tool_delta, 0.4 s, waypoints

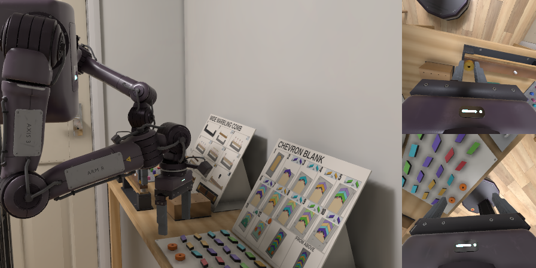R -68 419 1185, 0 100 0, -42 0 -91, 110. L -197 431 1633, 0 100 0, -42 0 91, 23. Base. Camera 531, 0 17 99, 100 1 0

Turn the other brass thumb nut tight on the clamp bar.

R500500500 L499500500500500609477 B500500500
